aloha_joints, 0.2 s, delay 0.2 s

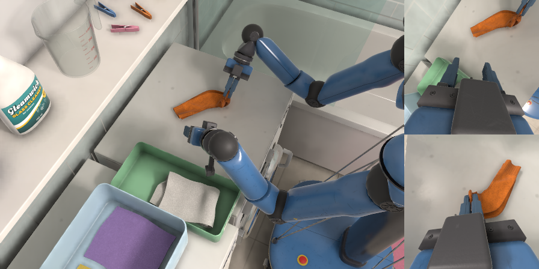R joints 8 27 99 48 -114 -77, 577 -128 918, 12 67 -73, 99 1 17, 7. L joints 3 28 122 32 -112 -54, 590 133 1027, 53 -47 -71, -85 -38 -37, 56. Torso joints 569. Base. Camera 342 693 1995, 20 -49 -85, -93 -38 0
[0.055, 0.487, 2.131, 0.562, -1.946, -0.949, 0.59, 0.131, 0.465, 1.731, 0.842, -1.987, -1.340, 0.07, 0.569, 0.000, 0.000, 0.000]

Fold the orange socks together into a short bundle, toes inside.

[0.055, 0.487, 2.131, 0.562, -1.946, -0.949, 0.59, 0.109, 0.654, 1.383, 0.822, -1.988, -1.374, 0.07, 0.569, 0.000, 0.000, 0.000]
